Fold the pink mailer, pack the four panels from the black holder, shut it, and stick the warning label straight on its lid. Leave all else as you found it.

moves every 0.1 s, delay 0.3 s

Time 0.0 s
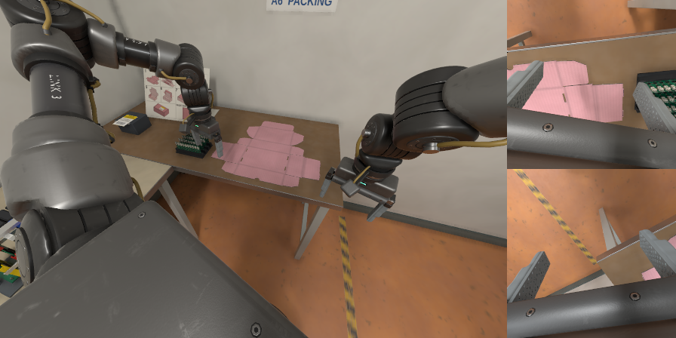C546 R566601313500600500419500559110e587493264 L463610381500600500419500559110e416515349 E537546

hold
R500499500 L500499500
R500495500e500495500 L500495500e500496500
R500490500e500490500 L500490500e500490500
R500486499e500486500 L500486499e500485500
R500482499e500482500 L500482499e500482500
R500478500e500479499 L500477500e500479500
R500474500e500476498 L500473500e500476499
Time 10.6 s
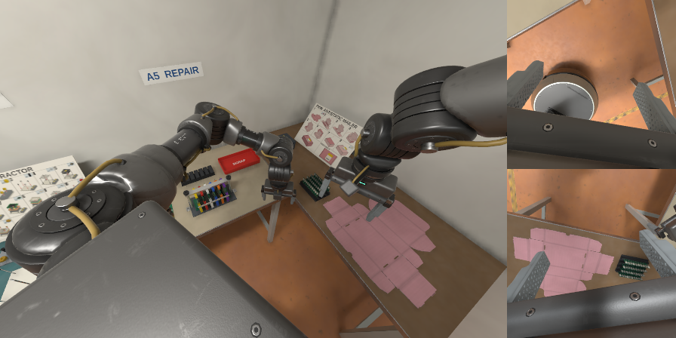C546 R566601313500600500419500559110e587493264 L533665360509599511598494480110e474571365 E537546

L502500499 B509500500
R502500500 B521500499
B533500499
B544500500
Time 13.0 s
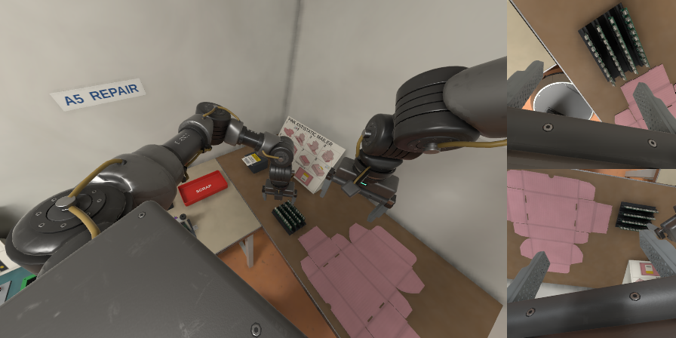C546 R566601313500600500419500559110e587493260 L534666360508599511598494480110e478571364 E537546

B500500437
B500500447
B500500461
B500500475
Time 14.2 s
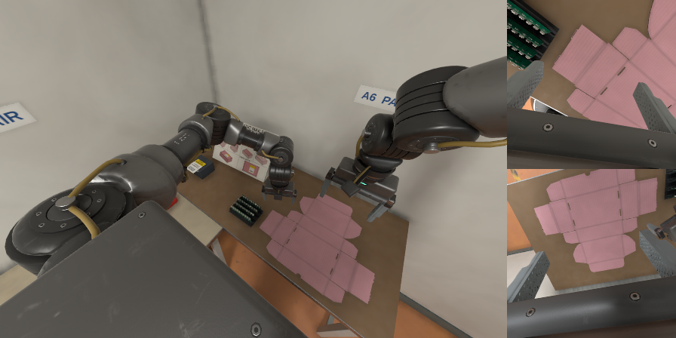C546 R566601313500600500419500559110e587493263 L534665360508599511598494480110e474571365 E537546

L499500500
hold
hold
E492503
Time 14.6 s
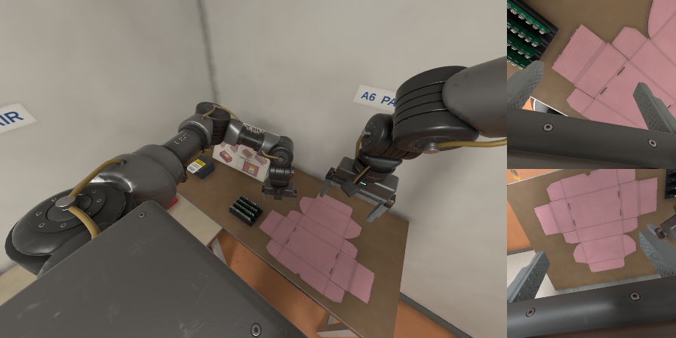C546 R566601313500600500419500559110e587493264 L533665360508599511598494480110e474571365 E537546

E468511
E435521
E405531
E389537
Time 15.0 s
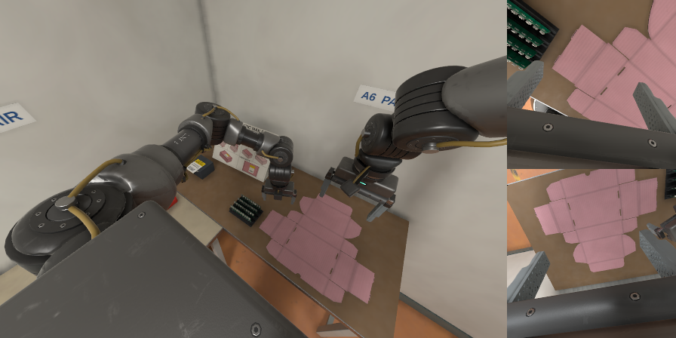C546 R564601314500600500418500558110e586493265 L531665361508599511598494482110e472571364 E536546

E392536
E414528
hold
hold
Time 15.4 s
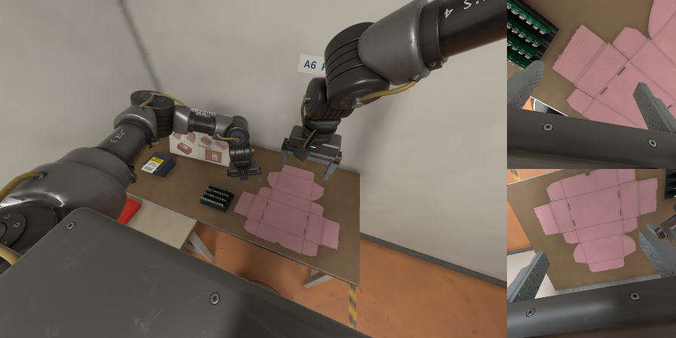C553 R529598331500600500403500523110e568490294 L481663362503599514598494520110e424569343 E514553

hold
hold
hold
hold
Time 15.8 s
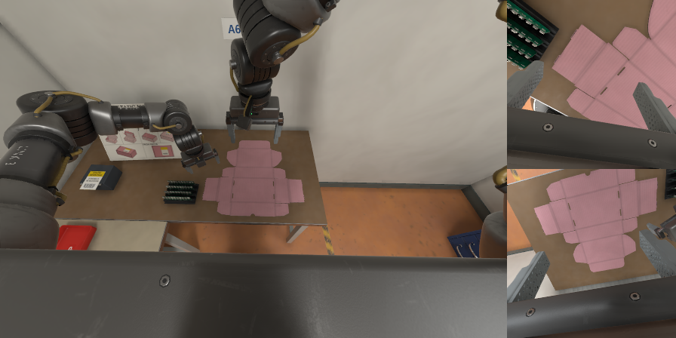C558 R505597335500600500400500500110e552489307 L451661354500599514591494542110e401567322 E500558

hold
R512526510501517500460e510521520 L501507503500502500460
R524553519502535500460e521545539 L503514507500505501460
R531567525501543501460e532564548 L504518510500506501460
R532566527502543501460e534568542 L505518511500506501460
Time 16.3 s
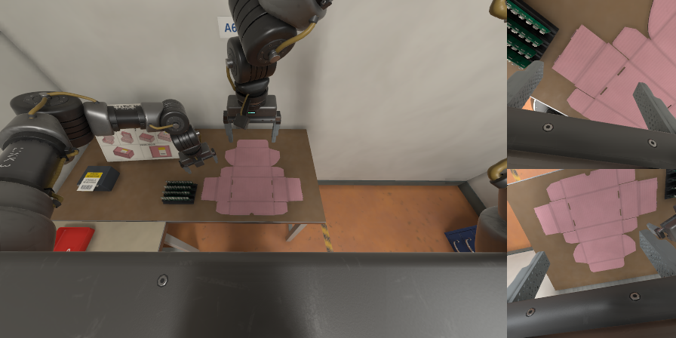C558 R507600336500600501400500508110e553492311 L451662354500599514591494541109e401568322 E500558

R531564524502544501460e534571534 L504517510500506501460
R529561521503544501460e530568525 L503516507500506501460
R527558519503544502460e524558516 L502516506500506501460
R526556519503543502460e519552510 L501516507501506501463
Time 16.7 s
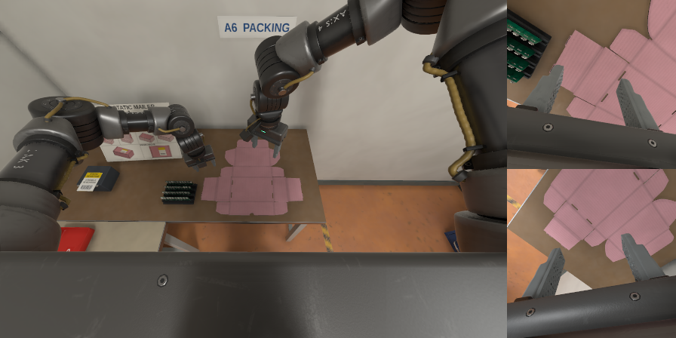C558 R519628346500600502424499565067e565519327 L452670357500599514594496533051e405572322 E500558

R524554520502543502461 L503517508501506501500
R524551520502543503500 L503517509500506501500
R522548519503543503500e519554500 L503517509500506501500
R521546517503543503500e517554497 L503516509500506500500
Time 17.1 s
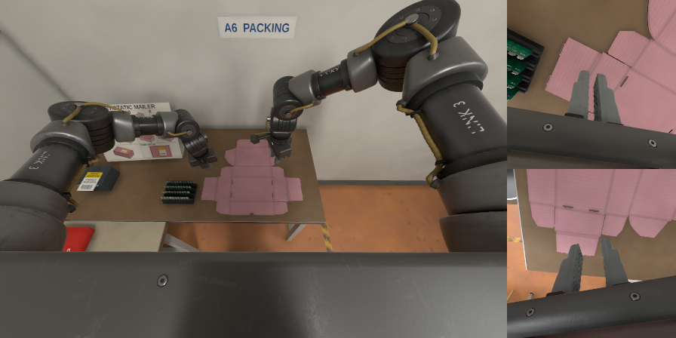C558 R530651355500600505477495597010e574543333 L453676361500599514597497525000e410576324 E500558

R520543515503543503500 L503516508500506500500
R518539515503543504500 L503516508500506501500
R516537514503543505500 L502517508500506501500
R516535513503543505500 L503517508501506501500
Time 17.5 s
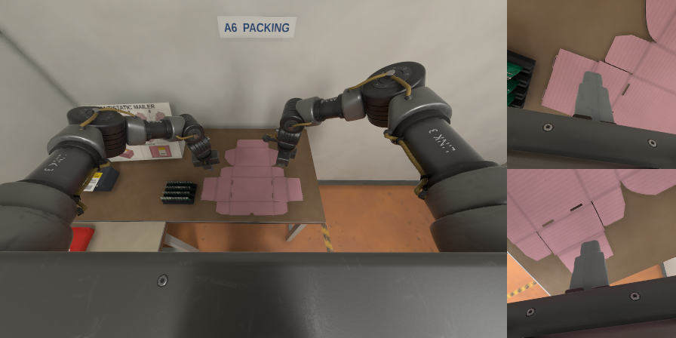C558 R539671362500600508538492592000e580564332 L455684365500599514599498516000e415580324 E500558

R516533513502543505500 L503517508501505501500
R514532512502543505500 L503517508500506501500
R514531512503543505500 L503517508500506501500
R512528510503540505500 L503515508500505501500
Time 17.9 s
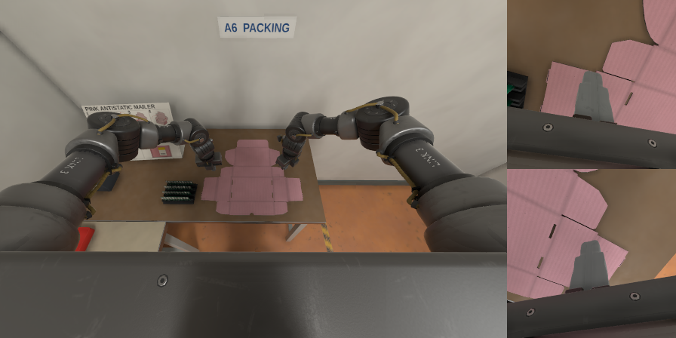C558 R546686367500599511586495552000e583580328 L456691368500599514600499508000e421584324 E500558

R508517506502525503500 L502509505501503500500
hold
hold
L499499500500500500500
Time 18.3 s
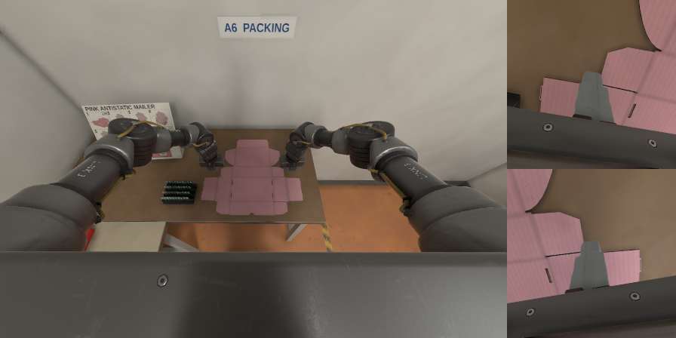C558 R551697371500599514600500501000e582591324 L457697371500599514600500501000e428588324 E500558

hold
hold
R500513500 L501513500
R500524500 L501525500
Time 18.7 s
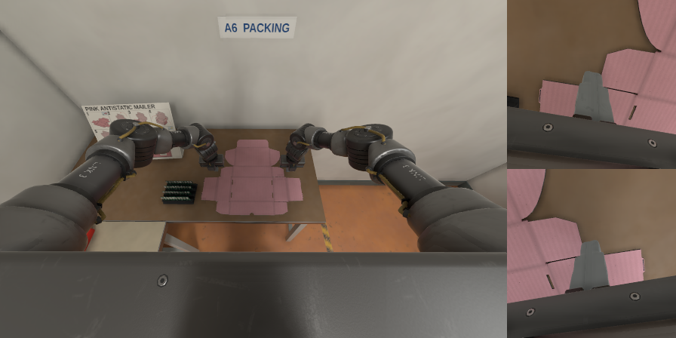C558 R551697371500599514600500500000e582591324 L457697372500599514600500500000e428589324 E500558

R499524499 L501525499
R498515500 L501515500
R496507499 L504507500
R493502499 L507502500
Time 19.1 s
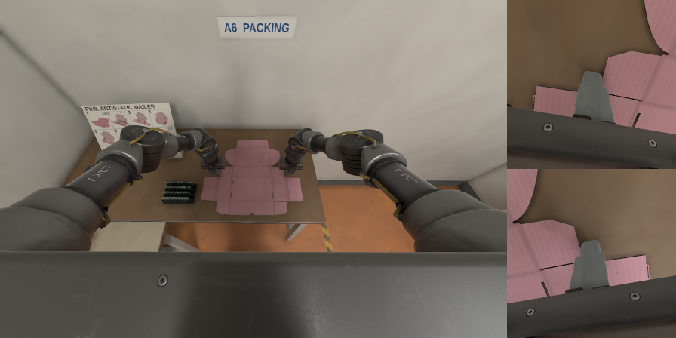C558 R551704371500599514600500500000e576596321 L457704371500599514600500500000e434594322 E500558

R493501500 L508501500
R492500500 L507500500
R493498501 L505498500
R493495501 L505495500
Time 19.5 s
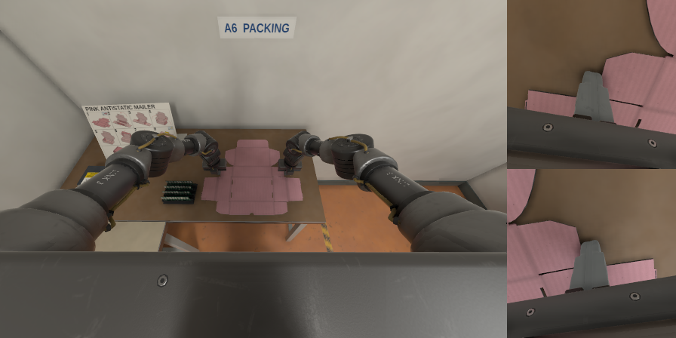C558 R549706372501599514600499500000e573598321 L459706372500599514600500501000e437596322 E500558

R493491500500500502500 L506491500
R493488499 L507487500
R492486499 L509485500
R490484500 L510484499
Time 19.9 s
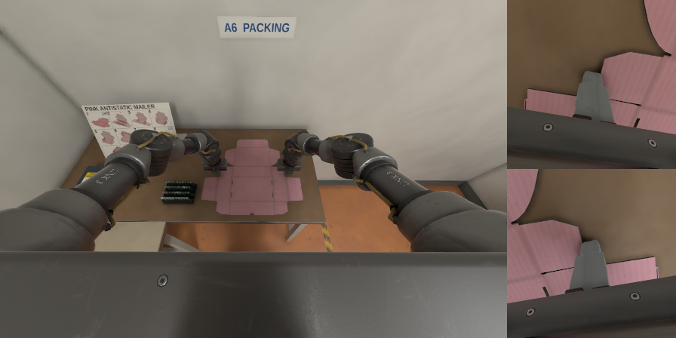C558 R549704371502599514600498500000e574596321 L459704371499599514600501501000e436595322 E500558

R486483500 L513484499
R483483500 L516484499
R480486500500500504500 L520486500500501496500
R478489500501499505500 L522489500501501495500
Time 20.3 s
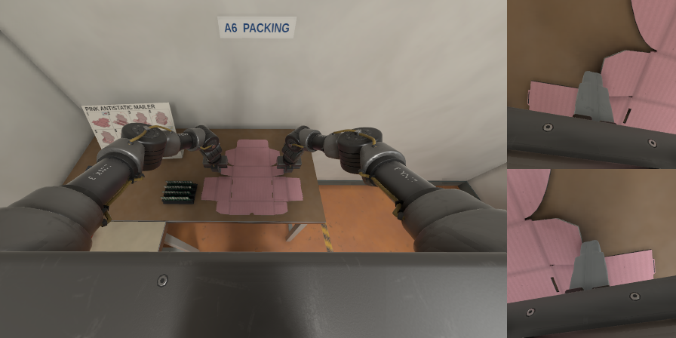C558 R547698372501599514600499500000e577592324 L461698372498599515600501501000e433590324 E500558

R477494500502499506500 L522494500502501494500
R479496501502499506500 L520496500502501494500
R481496501502499506500 L519496501502501494500
R480497500503499506500 L520497500502501494500
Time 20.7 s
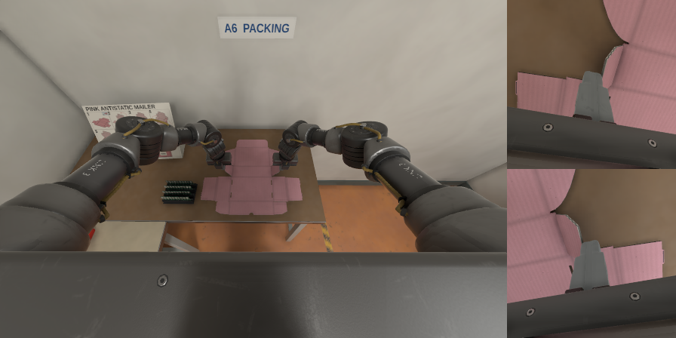C558 R539693372496599516600504501000e578590325 L469693372504599516600496500000e432587325 E500558

R479500499503499506500 L521500499503501494500
R481504499503499506500 L520503499503501494500
R481507500502498506500 L519507500502501494500
R482510500502498506500 L518510500502502494500
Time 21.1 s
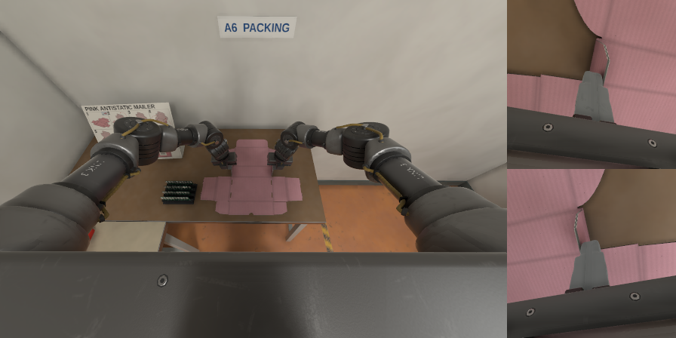C558 R532692371489598519599511502000e579590324 L476692372511598518599489498000e432587325 E500558

R484513501503499506500 L516513500503502494500
R486515500503499505500 L514515500503501495500
R488518500502499504500 L512518500502501496500
R491517500 L509517500
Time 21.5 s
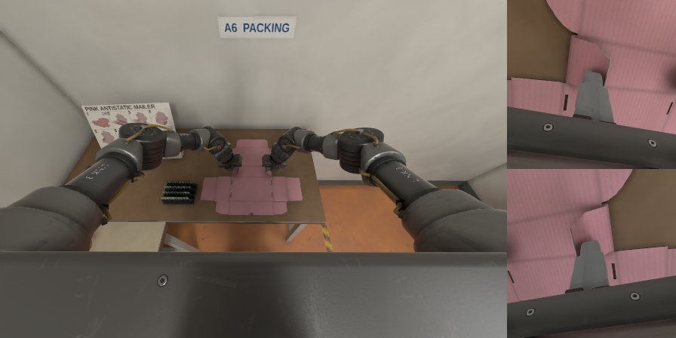C558 R524696371479595522598520505000e577595322 L484696371521595522598480495000e433592323 E500558

R502501500499501499500 L498501500499500501500
R513482500498501496500 L487482500498499504500
R520476500498501494500 L480476501498498506500
R521482499498501494500 L480482499498498506500e490481508
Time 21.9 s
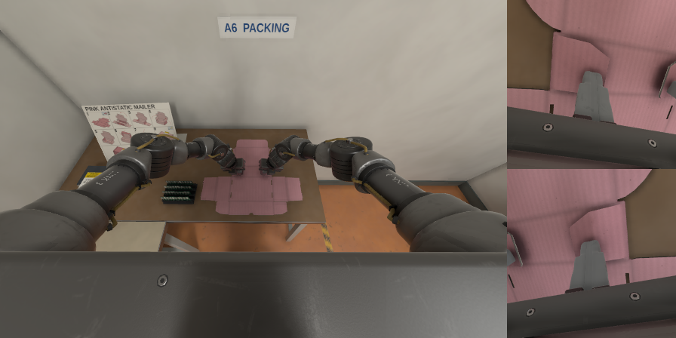C558 R521701371477595523597523506000e573599320 L488701371524595523597477494000e437596321 E500558

R521488498497502494500 L479488498497499506500
R524492498496502494500 L476491498496499506500
R532496494495501493500e511489504 L467495495495499507500
R543497491494501493500e519489503 L456498491495499507500
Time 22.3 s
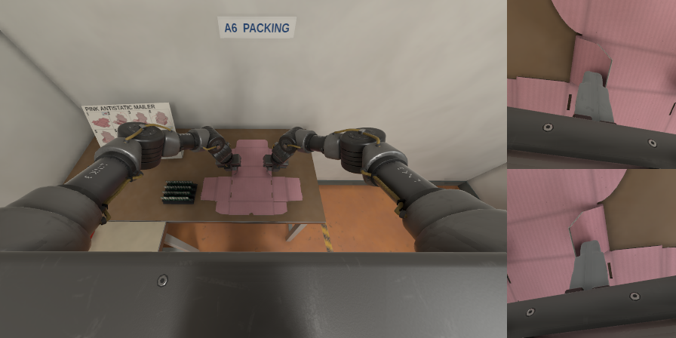C558 R529693371485597520599515503000e579592324 L479693372515597520599485497000e432589324 E500558

R552500485493501494500e528491500 L448501485493499506500
R556502480492501495500 L444502481492499505500
R558504477492500496500 L443503478492499504500
R556505478492500497500 L444504478492500504500
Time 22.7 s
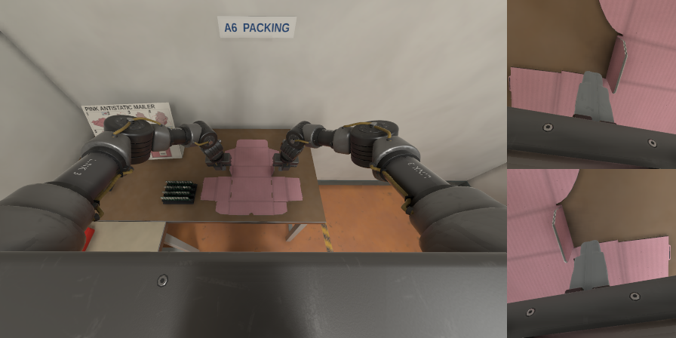C558 R546692367494599512600506501000e587588324 L462692368506599513600494499000e424585324 E500558

R543506482494500498500 L457506483494500503500
R527509488496500498500 L472509489496500502500
R515513494 L485514493
R508515497499500499500 L491516497499500500500
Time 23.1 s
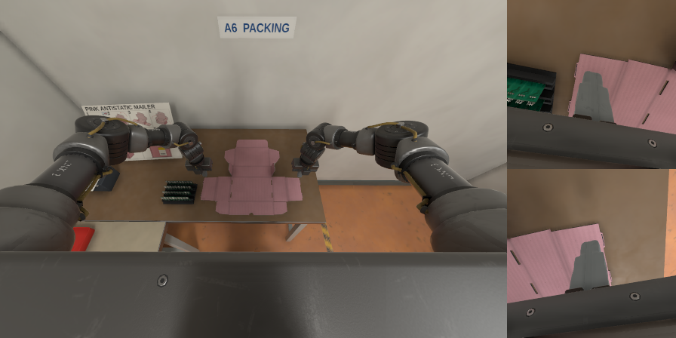C558 R566694360499600503600501500000e598587322 L442693360501600503600499500000e413584322 E500558

R503510499499500500500 L497511499499500500500
hold
hold
L500499500
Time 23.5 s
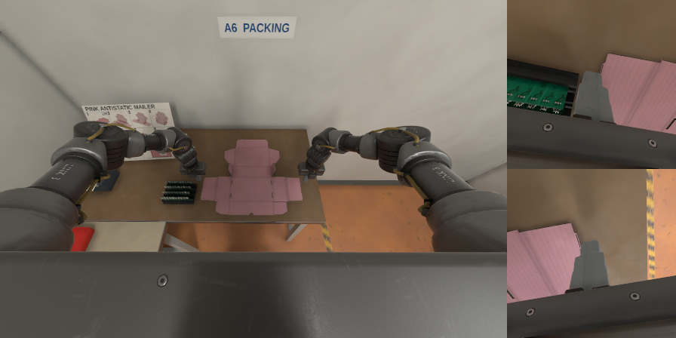C558 R572699357500600500600500500000e601589320 L436699357500600500600500500000e410587320 E500558

hold
hold
R498510502 L498509501
R497518503 L498518502
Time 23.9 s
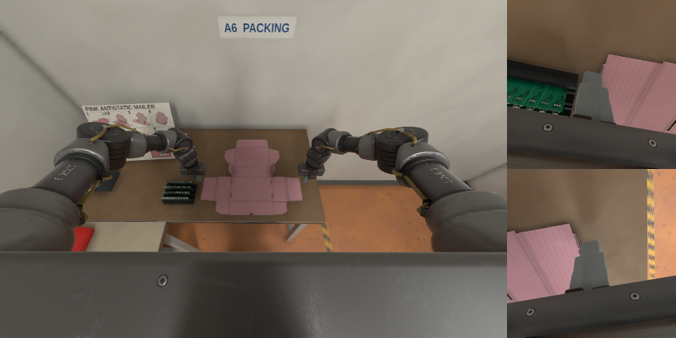C558 R572699357500600500600500500000e600590320 L436699357500600500600500500000e411587320 E500558

R497519502 L499519502
R498513502 L502513501
R496507500 L505507500
R494502499 L507502499
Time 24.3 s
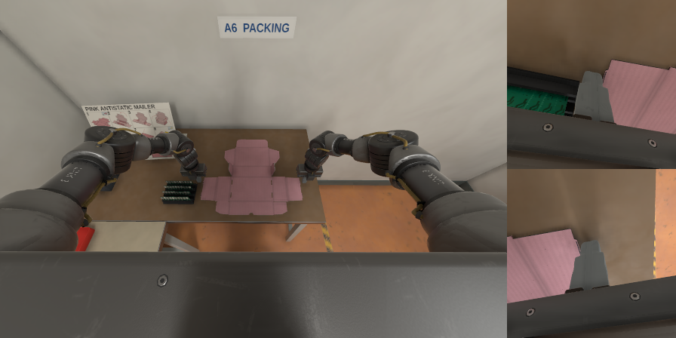C558 R571705358500600500600500500000e595594320 L435705358500600500600500500000e415592319 E500558

R492500499 L507500500
R493499500 L506499500
R493497500 L506497500
R493494500 L506494500
